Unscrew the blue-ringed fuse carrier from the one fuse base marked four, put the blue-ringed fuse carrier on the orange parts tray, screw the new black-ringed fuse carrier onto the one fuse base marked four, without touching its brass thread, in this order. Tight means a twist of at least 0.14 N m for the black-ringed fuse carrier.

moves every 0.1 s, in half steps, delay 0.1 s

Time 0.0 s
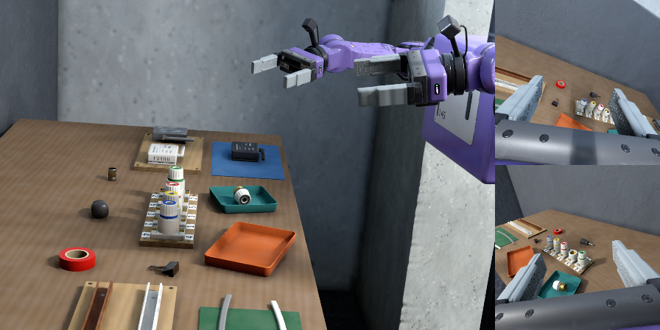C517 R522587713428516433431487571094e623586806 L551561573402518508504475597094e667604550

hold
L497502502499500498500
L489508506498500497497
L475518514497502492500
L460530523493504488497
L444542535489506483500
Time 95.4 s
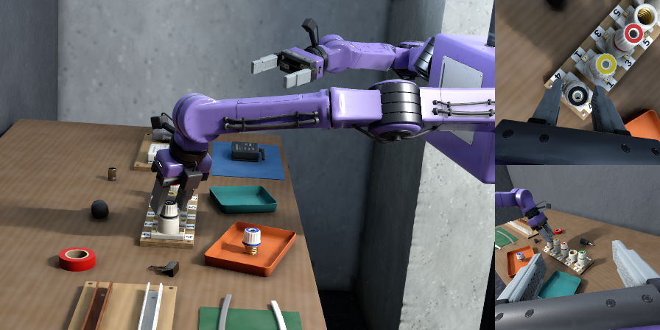C517 R522587712428516433431487571094e623586806 L476636619476590536583500556042e573576599

L500498500
L500494500
L500484500
L502470499501498502500
L504458499500496503503
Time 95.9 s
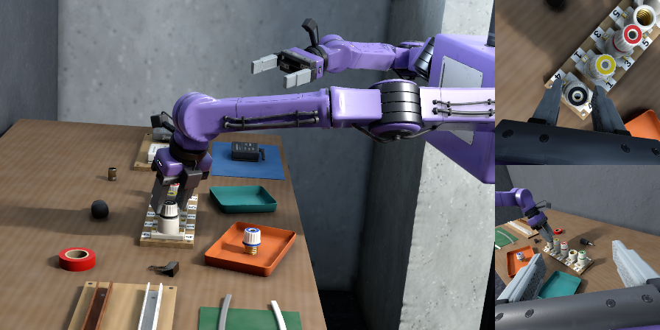C517 R522587713428516433431487571094e623586806 L476635619476590536583500556042e573576599

L509448498498492504500
L518448497495486506504
L526452495494478512500
L534458494492470516506
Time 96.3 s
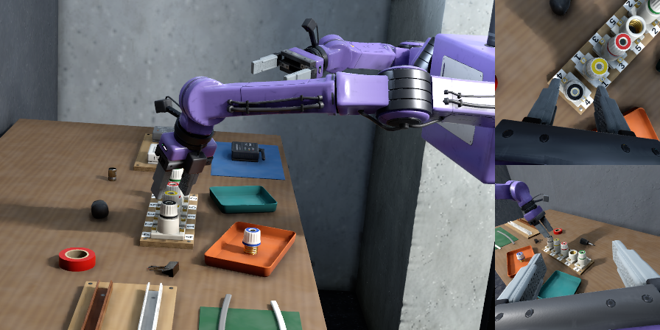C517 R522587713428516433431487571094e623586806 L477627619472590534580502559049e575567591

L538462494493466518500
L539464495493466518505
L540466497495466519500
L540466497496466521505e548420483
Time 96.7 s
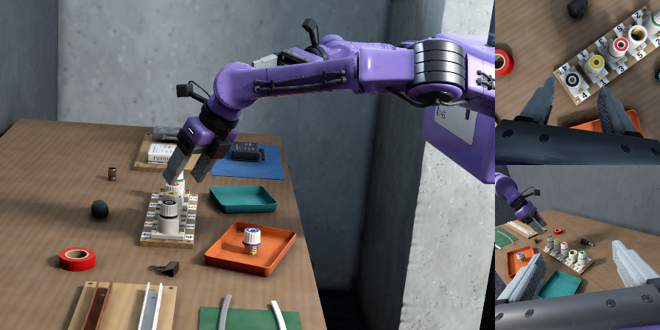C517 R522587712428516433431487571094e623586806 L484619617456587521565515575060e586550577

L542466495497466520500
L541464494499466521503
L538468494499468518500
L532472496499474518500
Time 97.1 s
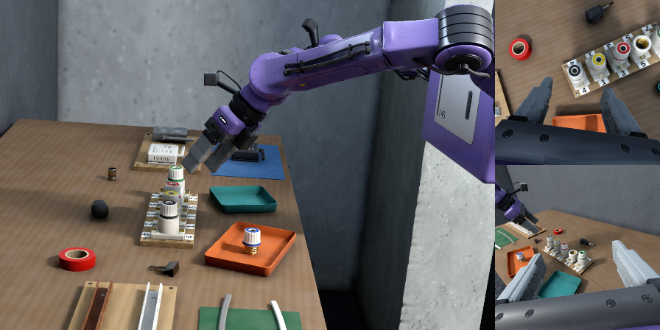C517 R522587712428516433431487571094e623586806 L491613617441580509546524586068e594536577

L525480496500480513500
L516486498499486508500
hold
hold
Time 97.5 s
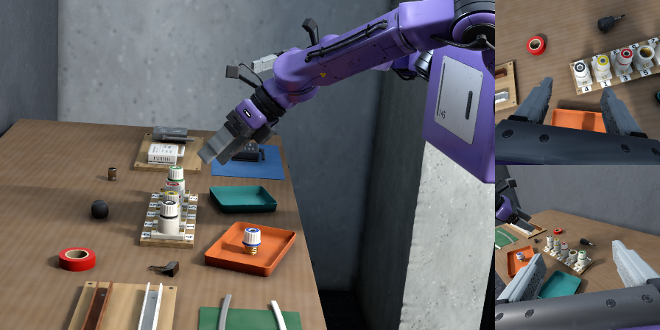C517 R522587713428516433431487571094e623586806 L495609616434575502534527590068e598531579

hold
hold
hold
hold
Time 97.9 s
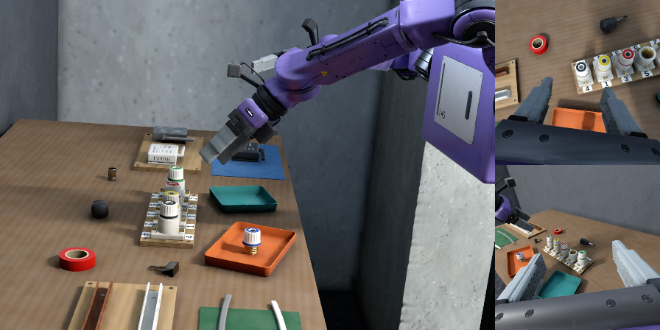C517 R522587713428516433431487571094e623586806 L495609616434575501533527590068e598530579

hold
hold
hold
hold
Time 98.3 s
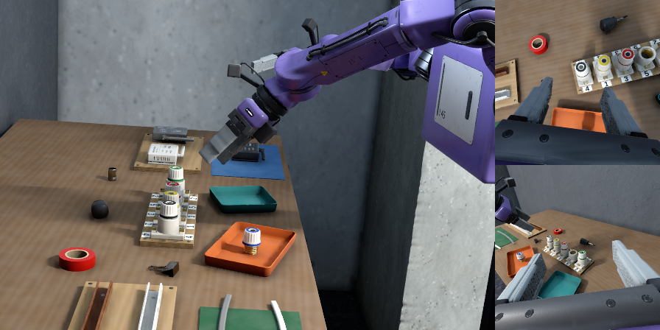C517 R522587713428516433431487571094e623586806 L495609616434575501533527590068e598530579

done
